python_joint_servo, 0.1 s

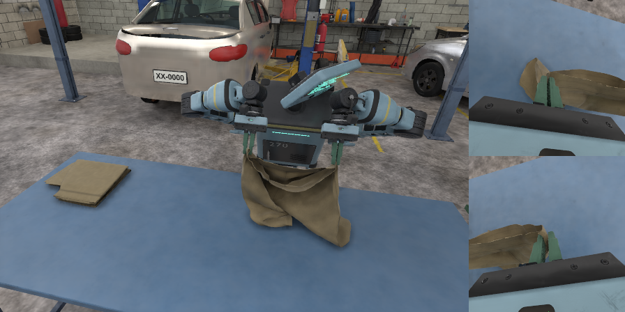R joints 152 35 -80 102 -91 98 67, 552 -147 1096, 52 0 -86, 0 -100 0, 8. L joints 154 35 -82 103 90 -97 67, 550 150 1096, 52 0 -85, 0 -100 0, 3. Torso joints 289. Base. Camera 1409 -28 1588, -84 -16 -51, -20 98 2
right.servo_j([2.655, 0.603, -1.402, 1.780, -1.594, 1.709, 1.169])
right.gripper.move(0.008)
left.servo_j([2.685, 0.615, -1.438, 1.793, 1.567, -1.688, 1.177])
left.gripper.move(0.003)
torso.move(0.289)
base.move(0.000, 0.000, 0.000)

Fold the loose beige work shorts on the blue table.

right.servo_j([2.659, 0.604, -1.400, 1.786, -1.592, 1.712, 1.174])
right.gripper.move(0.006)
left.servo_j([2.689, 0.616, -1.436, 1.799, 1.569, -1.692, 1.183])
left.gripper.move(0.000)
base.move(-0.020, 0.000, 0.000)
